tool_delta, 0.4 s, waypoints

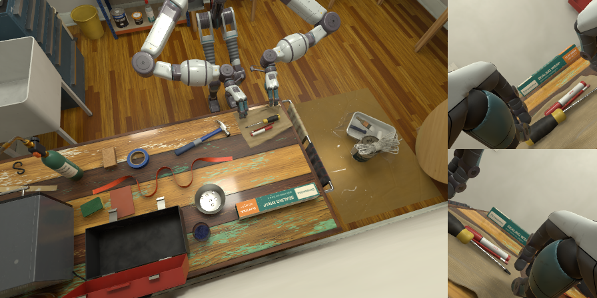R 107 1145 788, 16 80 -59, 34 -60 -72, 12, tips 22 41 153, 30 74 154, 6 74 155. L 278 1116 848, 16 81 -57, -8 58 81, 0, tips 22 -51 150, 30 -67 153, 6 -71 153. Base. Camera 1192, 0 90 44, 100 0 0

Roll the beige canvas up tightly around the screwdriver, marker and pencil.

R501494513499500500499t500500500i500500500m500500499 L506512533503500500512t499509503i500493502m500497501
